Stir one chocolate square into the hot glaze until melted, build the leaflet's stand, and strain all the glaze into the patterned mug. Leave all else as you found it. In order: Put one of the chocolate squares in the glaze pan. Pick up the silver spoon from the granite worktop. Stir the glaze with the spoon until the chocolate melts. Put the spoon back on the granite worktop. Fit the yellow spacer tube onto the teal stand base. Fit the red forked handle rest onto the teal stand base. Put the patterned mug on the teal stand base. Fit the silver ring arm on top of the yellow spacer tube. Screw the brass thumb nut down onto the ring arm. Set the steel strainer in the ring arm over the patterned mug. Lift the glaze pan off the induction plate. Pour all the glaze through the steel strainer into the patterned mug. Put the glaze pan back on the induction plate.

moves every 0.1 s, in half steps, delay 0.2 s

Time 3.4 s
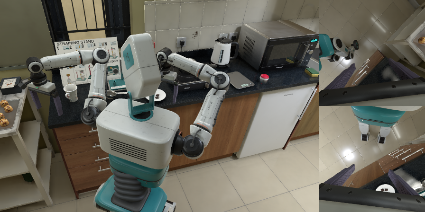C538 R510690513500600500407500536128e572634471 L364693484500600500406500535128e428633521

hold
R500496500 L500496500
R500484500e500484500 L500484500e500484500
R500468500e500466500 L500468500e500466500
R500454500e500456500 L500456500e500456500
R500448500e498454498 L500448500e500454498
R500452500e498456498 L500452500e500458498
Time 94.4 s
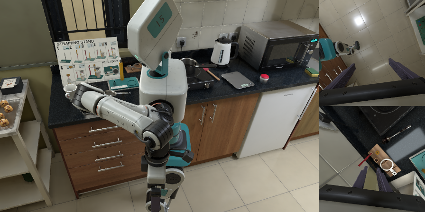C538 R484679690493597524444516419035e516603604 L504669356500600500499500400128e447609403

R528494536497564519500
R520496527498548512500
R510496517499530508500
R505498507499514504500
hold
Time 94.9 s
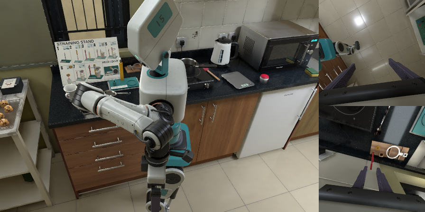C538 R491677699491597524408501461035e514609609 L504669356500600500499500400128e447609403

hold
hold
hold
R500508500500500500489
R500518500
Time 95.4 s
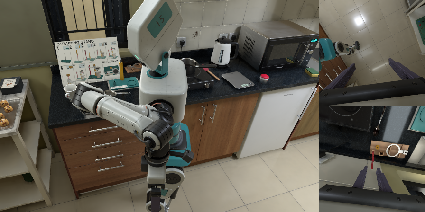C538 R492677700490597524407500464035e514610610 L504669356500600500499500400128e447609403

R500534498500498500500
R501546496502496500500e496496499
R501552496e488494498
R502552498e486502504
R500552500e485506506
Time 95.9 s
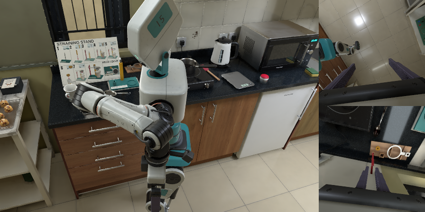C538 R492686699490597524407500463024e514610610 L504669356500600500499500400128e447609403

R500552500e483510509
R500542500e483508507
R500532500e485508506
R500520500e490504503
R500512500
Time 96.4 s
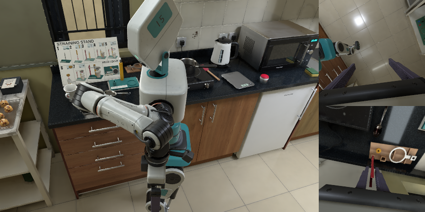C538 R492699699490596524407500463024e510612611 L504669356500600500499500400128e447609403

hold
hold
R500500500
hold
R500500500500500500492
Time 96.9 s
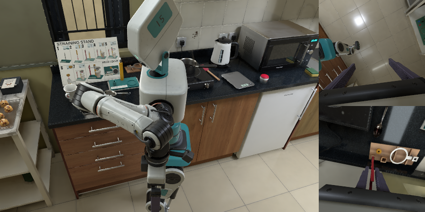C538 R492701699490596525407500463024e508613612 L504669356500600500499500400128e447609403

hold
hold
hold
hold
R500500500500500500493
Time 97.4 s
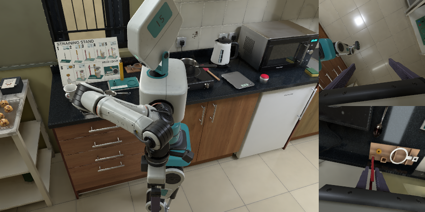C538 R492701699490596525407500463016e508613612 L504669356500600500499500400128e447609403

hold
R500500500500500500497
hold
hold
hold
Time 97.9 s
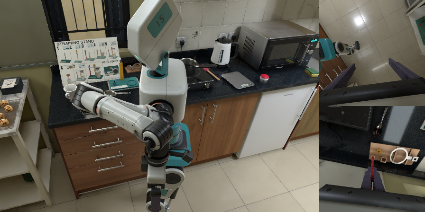C538 R492701699490596525407500463008e508613612 L504669356500600500499500400128e447609403

hold
R500488500
R500472498500498500500
R497454492500494498500
R493446481497486496500
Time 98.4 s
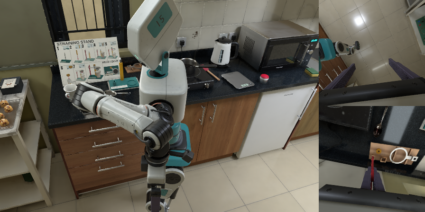C538 R492699699490596524407500462007e508612612 L504669356500600500499500400128e447609403

R486454458497470492500
R476468435496452488500
R468482418494440487500
R467494410494432485500
R466498408494430485500
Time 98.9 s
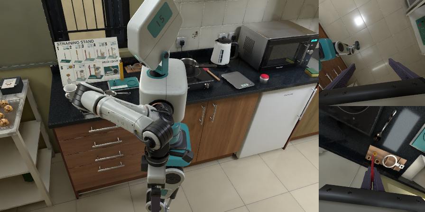C538 R488688688491598520422505438007e509603605 L504669356500600500499500400128e447609403

R466496406494430485500
R466496406492430487500e520476469
R466498406490430489500e542490482
R466498408489430494500e560506497
R465496410489428495500e566520511
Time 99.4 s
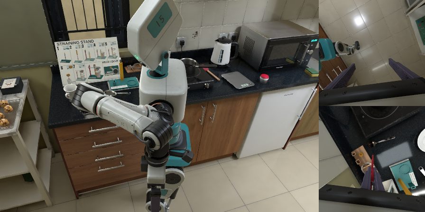C538 R477687659495600508486507401007e515593593 L504669356500600500499500400128e447609403

R463496412489428494500e560534524
R460496417489430494500e547546534
R454498420490430497500e535558545
R448496423488430500500e518564552
R441494426488430502500e491554550
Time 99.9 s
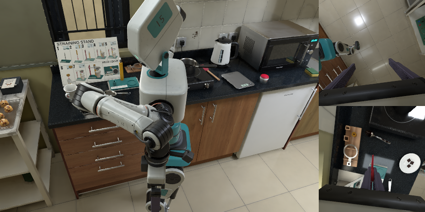C538 R467686638499600498546498411007e528599598 L504669356500600500499500400128e447609403

R433496429487430506500
R427496432485432506500
R424494434485432506500
R422494437485430508500e428530531
R422494438487430508500e420524522
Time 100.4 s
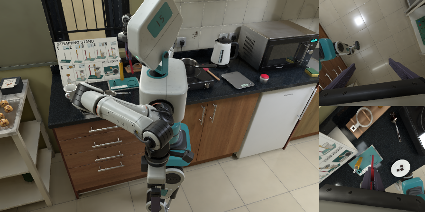C538 R450684618501599486591493460007e524613610 L504669356500600500499500400128e447609403

R425494442487434508500e417518512
R430494448487440508500e421504499
R448494459489454508500e438496493
R466496473493470505500
R482498486497486505500
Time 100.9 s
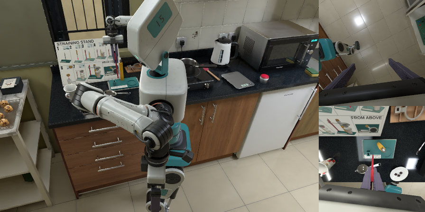C538 R430683603508597476598497521007e502618615 L504669356500600500499500400128e447609403

hold
hold
hold
hold
hold
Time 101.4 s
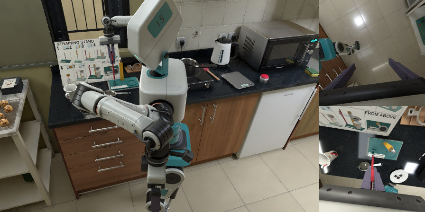C538 R427683600508596475595500531007e496617613 L504669356500600500499500400128e447609403

hold
R499502504
R497506507
R495514511
R494518513
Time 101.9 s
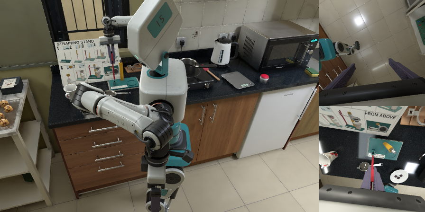C538 R427683601508596475595500530007e496617613 L504669356500600500499500400128e447609403

R496520513
R497518508
R499512504
R500508500
hold
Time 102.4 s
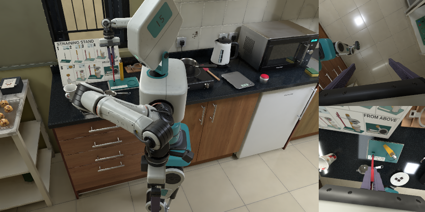C538 R425688603508596475595500531007e495619614 L504669356500600500499500400128e447609403

R500500500
hold
hold
R500500500
R500502500
